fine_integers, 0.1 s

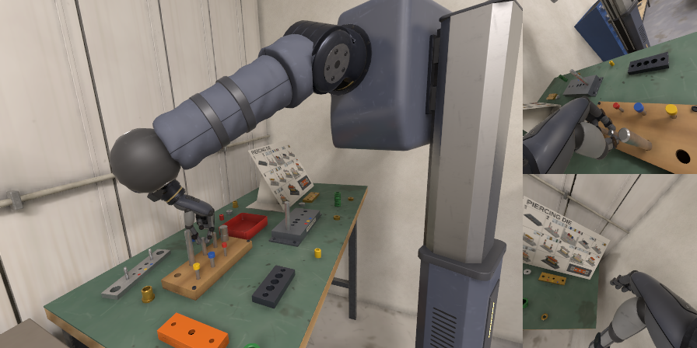R 378 -447 1212, 0 0 -100, 100 0 0, 96, tips 15 -12 123, 21 106 124, 4 106 125, -13 107 122, -28 104 102. L 384 350 892, 0 0 -100, 43 90 0, 0, tips 15 -36 124, 17 -57 125, 7 -44 67, -10 -40 59, -21 -40 53. Base. Camera -240 598 1206, 78 -59 -21, -62 -78 -8
37800,-44743,121219,-22210,-22211,4,9600,1494,-1204,12306,2112,10566,12424,395,10633,12532,-1254,10669,12163,-2815,10436,10223,38354,34964,89162,-6976,-30586,-15,0,1454,-3551,12394,1721,-5661,12516,660,-4389,6666,-983,-4034,5892,-2130,-4049,5328,0,0,0

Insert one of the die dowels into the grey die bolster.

37780,-44778,121214,-22212,-22212,-1,9600,1492,-1200,12307,2112,10562,12425,393,10631,12533,-1256,10666,12164,-2816,10434,10224,38364,34741,92352,-6976,-30584,-21,15,1690,-5188,11791,1882,-4142,11868,660,-4389,6366,-989,-4124,5744,-2130,-4149,5128,-15,1,0
